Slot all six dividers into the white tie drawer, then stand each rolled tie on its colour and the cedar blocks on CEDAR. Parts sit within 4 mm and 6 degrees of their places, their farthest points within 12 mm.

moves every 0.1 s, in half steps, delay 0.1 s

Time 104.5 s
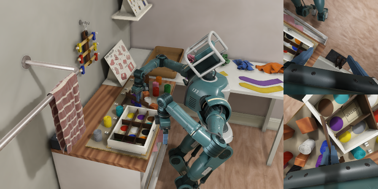C532 R495768649498600502441500420004e535718713 L528727514500600501508501400110e580704471

R524510396500460500500e448506440
R521510407498460500500e454504439
R517510428498466500500
R510506455500474500500
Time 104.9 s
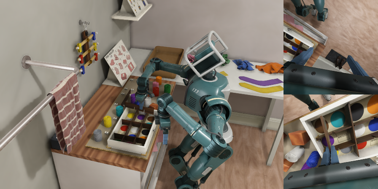C532 R500771630497600501465500406004e525719700 L528728514500600501508501400110e580704471

R502504479500484500500
R501502494
hold
hold
hold
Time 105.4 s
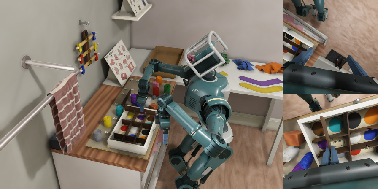C532 R500771627497600501472500404004e524719698 L528727514500600501508501400110e580704471

R500510502
R500518502
R502516502
R504508499498500500500
R502508500497500496500
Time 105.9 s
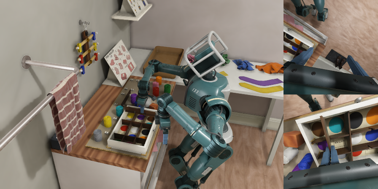C532 R501774627497600501472500404004e524721699 L528728514500600501508501400110e580704471

R498512500499500494500
R498520500
R500528500500500498500
R500534500
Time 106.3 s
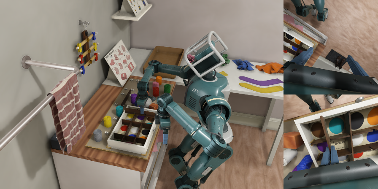C532 R501777627500600500472500404004e524723699 L528728514500600501508501400110e580704471

R500538500
R500540498
R500540498
R500528500
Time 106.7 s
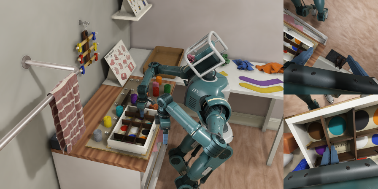C532 R500784627500600500472500404004e524725698 L528727514500600501508501400110e580704471

hold
hold
R500500500
hold
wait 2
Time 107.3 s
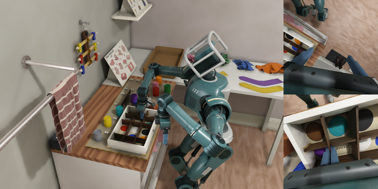C532 R500787627500600500472500404004e524727698 L528728514500600501508501400110e580704471

R500500500500500500511
hold
hold
hold
R500492500
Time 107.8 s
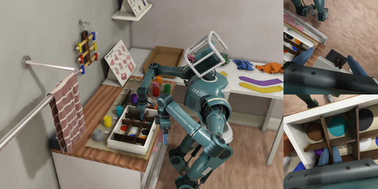C532 R501787627500600500472500404015e524727698 L528727514500600501508501400110e580704471

R500470500
R497454505500506500500
R493452516500520500500
R487460527500532500500
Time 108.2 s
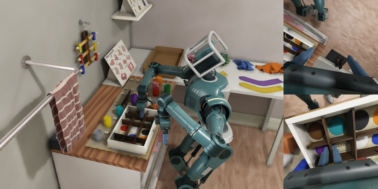C532 R500780628500600499469500405015e525724699 L528727514500600501508501400110e580704471

R481470538500536500500
R476478545500538500500
R473484550500538500500
R471488554500536500500
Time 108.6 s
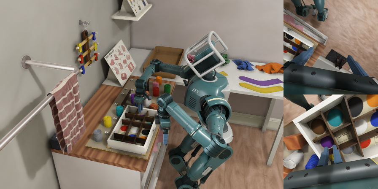C532 R496774636500600499445499417015e528721705 L528727514500600501508501400110e580704471

R470490556500536500500
R470492558500536500500
R470494558500536500500
R470496558502536500500
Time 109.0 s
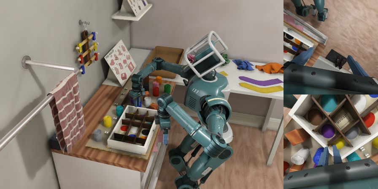C532 R490772648500600499425499434015e533720711 L528728514500600501508501400110e580704471

R468498561502536500500
R468498561500536502500
R468500561500538502500
R468502561500538500500
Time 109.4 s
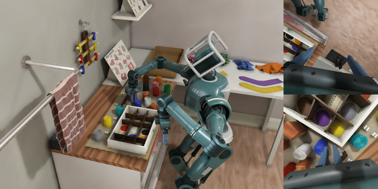C532 R483771661500600499410499456015e537720715 L528728514500600501508501400110e580704471

R468502559500536500500
R470502558500536500500
R470502556502536500500
R472504556502536500500
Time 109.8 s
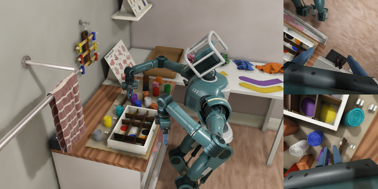C532 R477772674500600499402500482015e539720716 L528727514500600501508501400110e580704471

R471504554500536502500
R475506551500536502500e503494504
R476506545500536500500
R481506538500534500500
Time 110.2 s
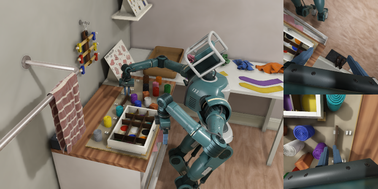C532 R471773685500600500400500509015e539719717 L528728514500600501508501400110e580704471

R486506525500530500500
R492506514500522500500
R497502505
hold
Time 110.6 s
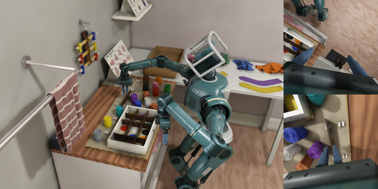C532 R469774690500600499404500527015e539720717 L528727514500600501508501400110e580704471

hold
R500532500502500500500
R500564500
R500574500
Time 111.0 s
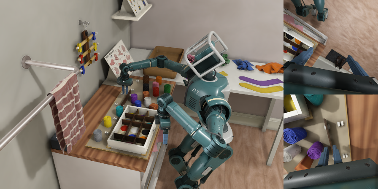C532 R469778690500600500404500528015e539722716 L528727514500600501508501400110e580704471

R500558500
R500534500
hold
hold
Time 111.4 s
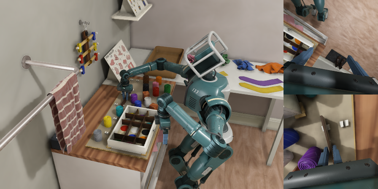C532 R469788690500600500404500528015e538725716 L528727514500600501508501400110e580704471

hold
R500498500500500500485
hold
hold
hold
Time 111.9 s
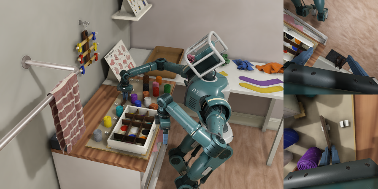C532 R469788690500600500404500528005e538725716 L528728514500600501508501400110e580704471

hold
hold
R500488500
R500464500
R502442489500492502500
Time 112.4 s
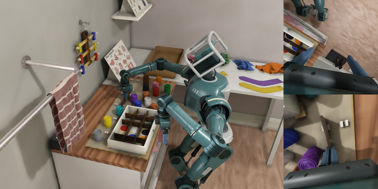C532 R469787690500600500404500528004e538725716 L528728514500600501508501400110e580704471

R505430473500476500500
R510434453502466500500
R513446437502464500500
R517460424502462500500
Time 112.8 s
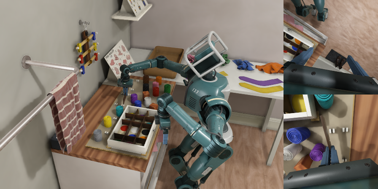C532 R471772681499600501400499507004e537720715 L528728514500600501508501400110e580704471

R517468418500462500500
R519476413500464498500
R520480411500464498500e472486471
R521482407500462500500
